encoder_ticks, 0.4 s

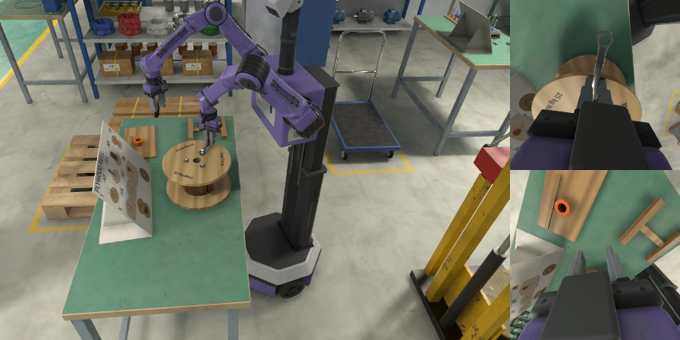R joints 148 12 1 96 3 -62 78, 530 -300 1077, 0 0 -100, -85 -53 0, 40. L joints 139 -4 50 110 -26 -54 -46, 361 -40 1026, 0 0 -100, -72 70 0, 13. Torso joints 827. Base. Camera 676 1214 1981, -29 -70 -66, -93 36 3
3730,2189,2063,3135,2077,1346,2935,40,3630,2008,2621,3300,1754,1429,1527,13,827,0,0,2048

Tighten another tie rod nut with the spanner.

3729,2187,2063,3134,2078,1345,2936,40,3617,2062,2633,3349,1695,1417,1411,0,827,0,0,2048
